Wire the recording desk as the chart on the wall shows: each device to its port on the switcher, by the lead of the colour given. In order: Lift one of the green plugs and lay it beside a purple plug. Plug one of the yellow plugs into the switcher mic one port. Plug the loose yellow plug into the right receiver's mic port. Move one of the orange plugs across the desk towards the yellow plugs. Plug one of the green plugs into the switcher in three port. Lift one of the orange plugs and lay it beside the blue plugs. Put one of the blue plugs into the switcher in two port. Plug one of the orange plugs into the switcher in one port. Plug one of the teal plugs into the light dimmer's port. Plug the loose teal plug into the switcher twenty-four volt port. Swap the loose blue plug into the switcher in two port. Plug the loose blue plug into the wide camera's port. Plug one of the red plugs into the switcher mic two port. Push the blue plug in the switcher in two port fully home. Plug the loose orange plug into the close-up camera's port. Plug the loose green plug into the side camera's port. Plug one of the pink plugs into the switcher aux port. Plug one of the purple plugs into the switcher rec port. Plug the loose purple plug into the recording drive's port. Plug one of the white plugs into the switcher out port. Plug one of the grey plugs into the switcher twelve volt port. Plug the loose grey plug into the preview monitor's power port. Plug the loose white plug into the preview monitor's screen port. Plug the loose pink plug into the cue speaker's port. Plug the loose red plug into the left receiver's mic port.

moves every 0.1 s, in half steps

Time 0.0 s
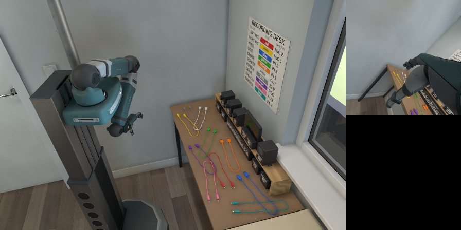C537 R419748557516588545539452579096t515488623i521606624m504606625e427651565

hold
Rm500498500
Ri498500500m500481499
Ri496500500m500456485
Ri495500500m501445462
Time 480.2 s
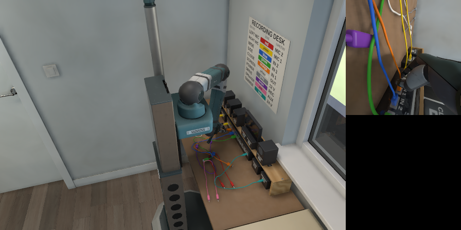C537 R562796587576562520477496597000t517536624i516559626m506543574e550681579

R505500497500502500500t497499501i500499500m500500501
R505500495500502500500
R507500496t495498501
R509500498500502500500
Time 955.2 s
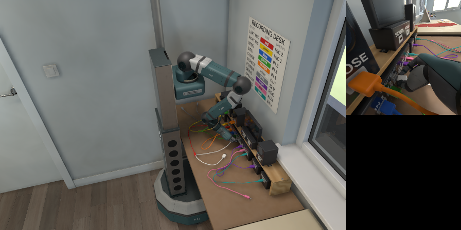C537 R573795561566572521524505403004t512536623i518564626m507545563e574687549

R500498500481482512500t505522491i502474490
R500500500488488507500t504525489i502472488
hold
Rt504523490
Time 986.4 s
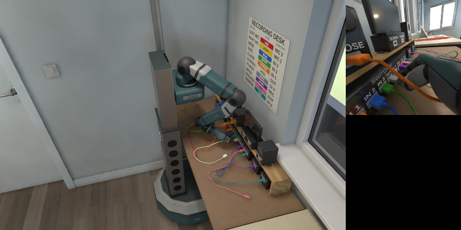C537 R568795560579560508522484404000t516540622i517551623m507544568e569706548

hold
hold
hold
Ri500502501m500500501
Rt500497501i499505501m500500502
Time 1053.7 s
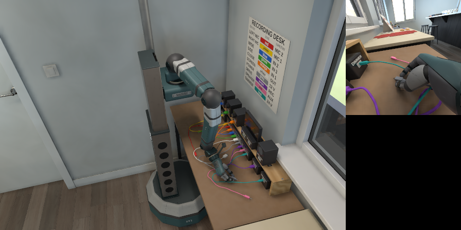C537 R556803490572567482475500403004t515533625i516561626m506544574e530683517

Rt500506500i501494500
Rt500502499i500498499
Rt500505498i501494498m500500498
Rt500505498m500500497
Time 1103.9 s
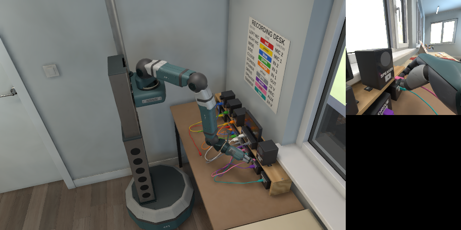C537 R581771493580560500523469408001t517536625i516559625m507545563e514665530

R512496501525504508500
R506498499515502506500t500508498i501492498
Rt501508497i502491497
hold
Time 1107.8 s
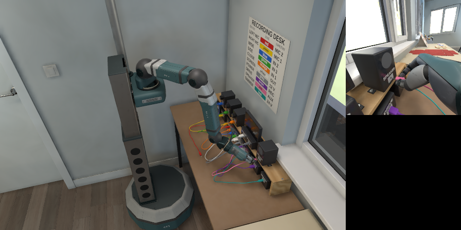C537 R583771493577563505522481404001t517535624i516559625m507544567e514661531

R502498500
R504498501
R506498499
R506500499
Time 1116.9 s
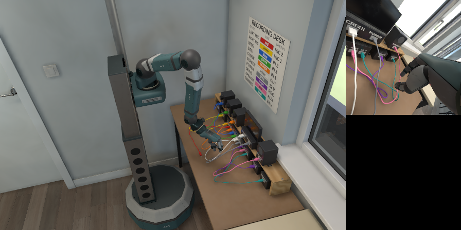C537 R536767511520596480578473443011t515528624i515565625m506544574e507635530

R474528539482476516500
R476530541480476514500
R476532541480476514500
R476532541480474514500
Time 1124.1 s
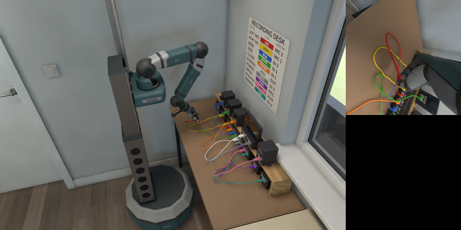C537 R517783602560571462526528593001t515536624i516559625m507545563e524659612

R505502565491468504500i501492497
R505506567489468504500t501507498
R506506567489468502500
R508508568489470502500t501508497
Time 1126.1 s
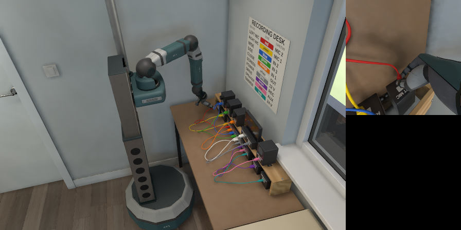C537 R547795652574565483473552581001t515536624i516559625m507545563e511656634

hold
hold
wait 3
R504502501
R508502502
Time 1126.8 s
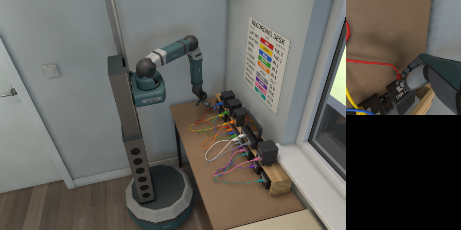C537 R547795652574565483474552581001t515536624i516559625m507545563e511656634

R510502500
R508502500500502500500t501507498i501493498
R506502501
R502500500t501506498m500500501
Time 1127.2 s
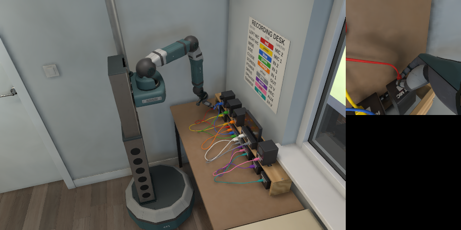C537 R549796652574565482474552581001t515536624i516559625m507545563e511657633

hold
hold
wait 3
R504500501
R506500501
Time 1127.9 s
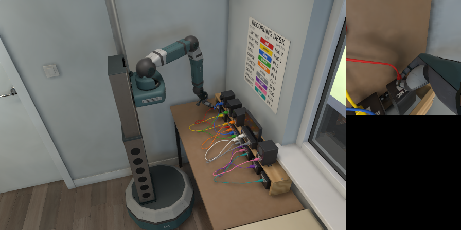C537 R549796652574565482474552581001t515536624i516559625m507545563e511657633

R508500502
R508498502
R508498502
R510498502t501507498
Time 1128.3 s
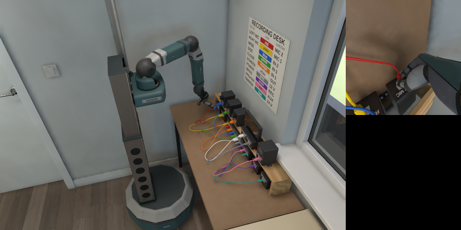C537 R550796653574565482474552581001t516536624i516559625m507545563e511657633

R510500502t501509497i501492497
Rt500510497i502490497
Rt500512496i502488496
Rt500513496i502487496m500500499
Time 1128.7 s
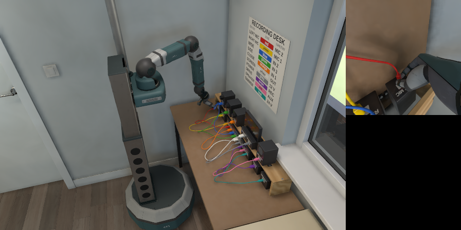C537 R551796653574565482474552581000t516537624i516558625m507545563e511657633

Rt500514495i502485494
hold
hold
Rt501514495i502487495
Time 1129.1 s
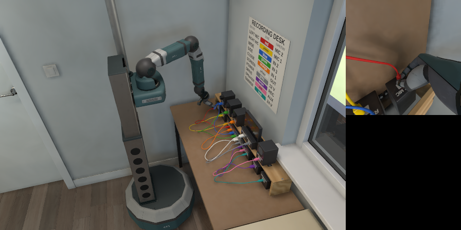C537 R551796653574565482474552581000t515537624i516557625m507545562e511657633

hold
hold
hold
hold
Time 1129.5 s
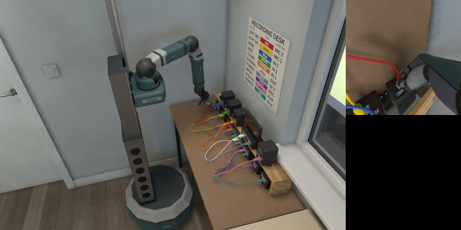C537 R551796653574565482474552581000t516537624i516557625m507545562e512657633

hold
hold
hold
hold
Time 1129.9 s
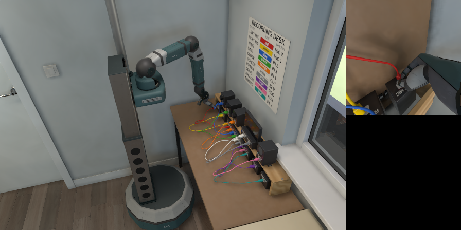C537 R551796653574565482474552581000t515538623i516556624m507545562e512657633

hold
hold
hold
hold
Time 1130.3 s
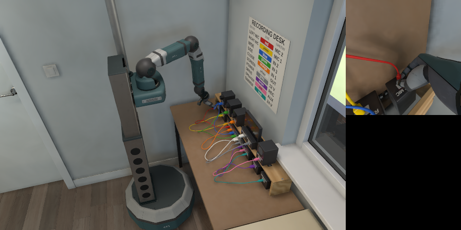C537 R551796653574565482474552581000t515537624i516557625m507545562e512657633

hold
hold
hold
R503498503
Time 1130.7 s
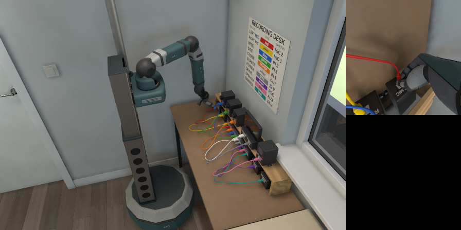C537 R551796653574565482474552581000t515537624i516557625m507545562e512657633

hold
R503496503
R503498503
R505498503
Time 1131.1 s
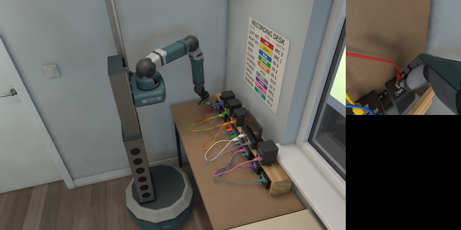C537 R551795653574565482474552581000t515537624i516558625m507545562e511657633

hold
hold
hold
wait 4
R500500500
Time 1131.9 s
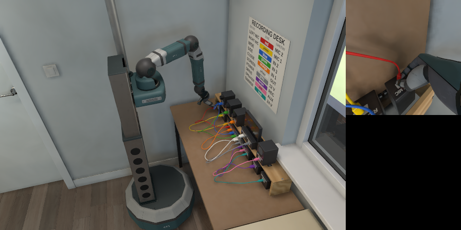C537 R551795653574565482474552581000t516537624i516558625m507545562e511657633

R498500501
R494502501
R492502498t501512496i502489496
Rt501508498i501493498
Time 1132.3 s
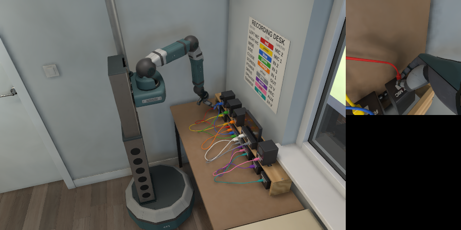C537 R550795653574565482474552581000t515536624i516558625m507545562e511657633

Rt501506498i501495498
Rm500500501
hold
R498498500i501494499
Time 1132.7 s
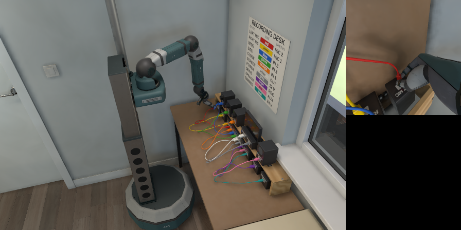C537 R550795653574565482474552581001t515536624i516559625m507545563e511657633

hold
R500500500
hold
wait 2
R502500500
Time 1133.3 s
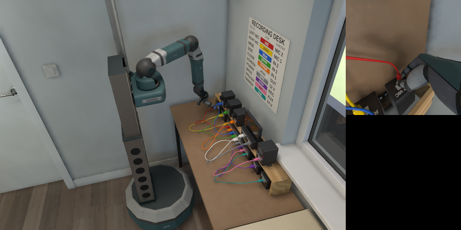C537 R550795653574565482474552581001t515536624i516559626m507545563e511657633

R506502501
R508502502
R510500500
R510498500
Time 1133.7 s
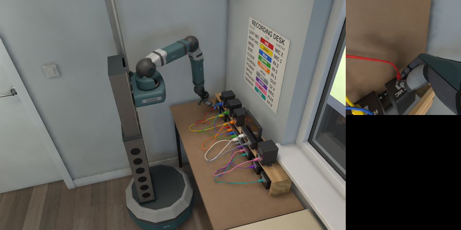C537 R551795653574565482474552581001t515536624i516559626m507545563e511657633

R510498502500502500500t501507498i501492497
R508500502t500509497i501490496
Rt500510497i501489496
Rt500512496i502488496
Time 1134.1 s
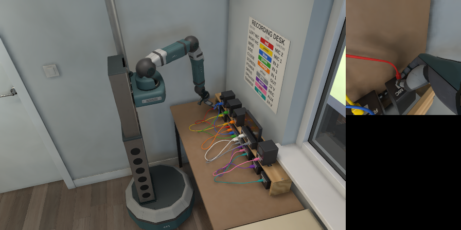C537 R552795653573565481475552581000t516537624i516558625m507545563e512657633

Rt500514495i502486495m500500499
hold
hold
hold
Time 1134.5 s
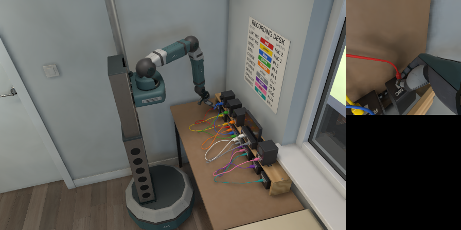C537 R552795653573565481475552581000t516537624i516558625m507545562e512657633

hold
R501500502
hold
R500500500500500498500
R500498500
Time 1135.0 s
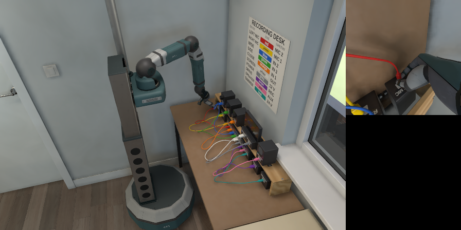C537 R551795653573565481475552582000t516537624i516558625m507545562e511657633

R498498500
R498500501500500500500t500509498i502490497
Rt499505499i501494498
R500500500m500500501
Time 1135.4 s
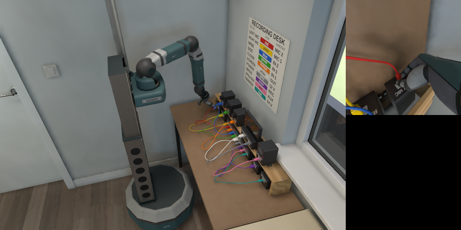C537 R551795654574565482475552582001t515536624i516559625m507545562e511657633

hold
hold
hold
R496500499
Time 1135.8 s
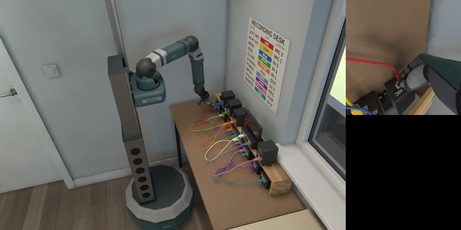C537 R551795654574565482475552582001t515536624i516559625m507545563e511657633

R493500496
R495502497
R501504496
R506502499
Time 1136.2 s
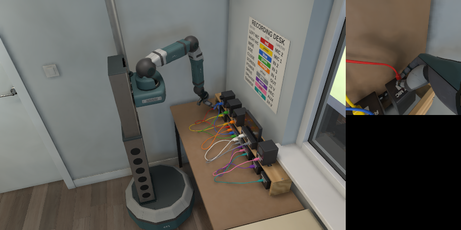C537 R550796653574565482475552582001t515536624i516559625m507545563e511657633

R506500499
R504500501
hold
hold
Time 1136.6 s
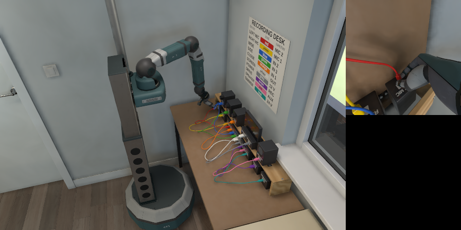C537 R551796653574565482475552582001t515536624i516559625m507545563e512658633

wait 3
Rt501507498
hold
hold
R504500499
R506500499
R508500502
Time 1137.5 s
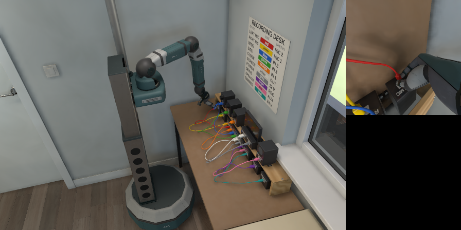C537 R552796653574565481475552582001t515536624i516559625m507545563e512658633

R510500502t501508497i501492498
Rt501510497i501491498
Rt501511496i502489497
Rt501512496i502487496
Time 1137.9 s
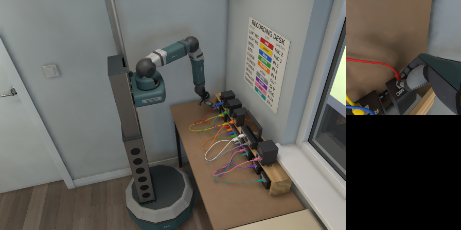C537 R552796653574565481475552581000t516537624i516559626m507545563e512658632

Rt501514495i502486495m500500499
Rt501514495i502485494
hold
hold
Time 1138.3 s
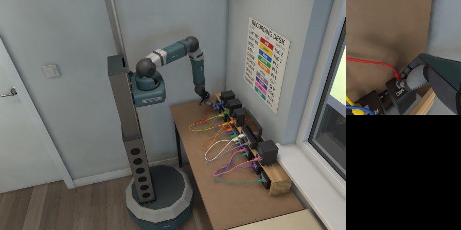C537 R552796653574565481475552581000t516537624i516558625m507545562e512658632

R505498503
R505496505
R507496506
R507496506
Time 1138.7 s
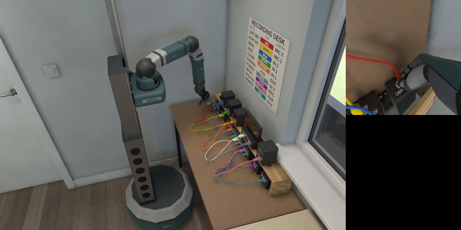C537 R552796654574565481475552581000t516537624i516558625m507545562e512657633

R507496506
R507496506
hold
hold
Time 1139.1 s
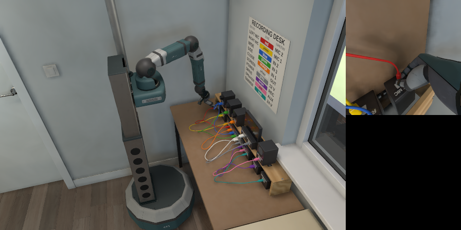C537 R552795654573565481474552582000t517537624i516558625m507545562e511657633

hold
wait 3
Rt499514495i502486495
hold
hold
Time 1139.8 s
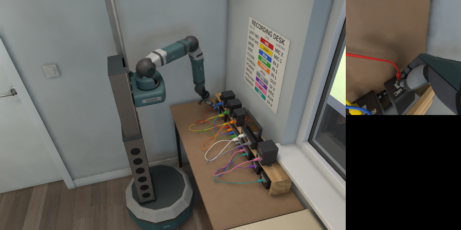C537 R552795654573565481474552582000t517537624i516558625m507545562e511657633

R498498501
R486498499500498498500
R470498497504500499500
R454496495509504498500t499509497i502490497
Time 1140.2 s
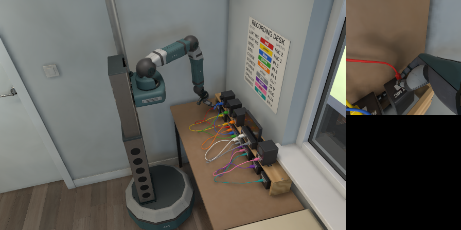C537 R549795654574565482474551582000t515537624i516558625m507545562e511657634

R443492497515506497500t499505498i501494498
R435494497519508498500m500500501
R435498497525514500500
R439502498529516499500t501508498i501492498
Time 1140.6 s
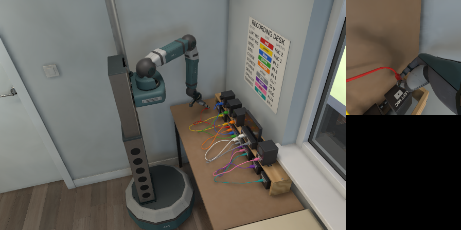C537 R536794653573567486481539590001t514536624i516559625m507545563e507657638

R449506498531518499500t502510497i502490497
R455510498533518502500t502511497i502489496
R460512497534518502500t502512496i502487495
R464514495532518504500t502514496i502486495m500500499
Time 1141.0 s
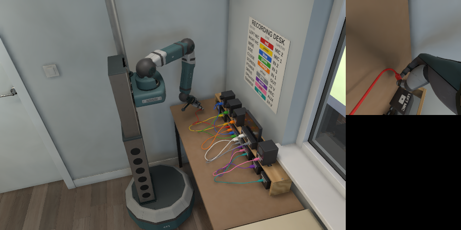C537 R526796653571570493494517598000t514536624i516558625m507545563e505665641

R482516496528516503500t502515495i502486495
R501516496524516502500t502512496i502488496
R519514496514512501500t502507498i501492498
R530512497504508501500t501505498i500494498
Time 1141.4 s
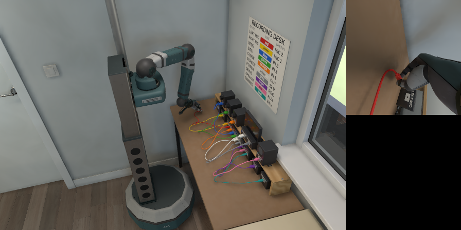C537 R525799652570572497505500600000t514537624i516559626m507545562e506672640

R532510497500506500500m500500501
R530508497500506500500
R519504498t502507498
hold
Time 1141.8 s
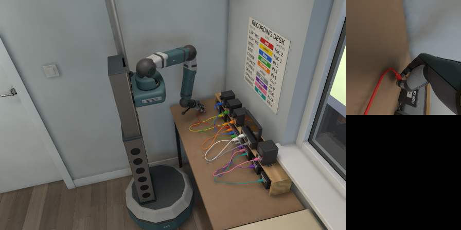C537 R531801652569572494509500600001t514536624i516559625m507545563e508673638

hold
hold
hold
hold
hold
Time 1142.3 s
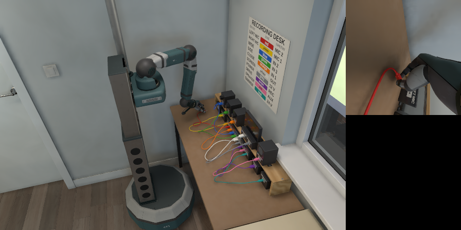C537 R531801652569572494509500600001t515536624i516559625m507545563e508673638

R502504499
R506508499500502500500
R506508499
R506508499
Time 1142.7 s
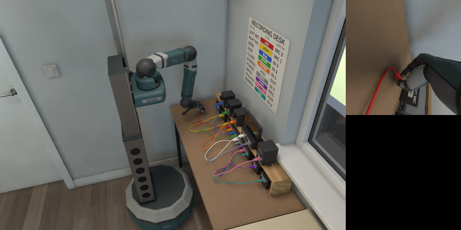C537 R532802652569572493509500600001t515536624i516559625m507545563e508674637

R506508499
R506508499500502500500
hold
Rt501505499i501495499
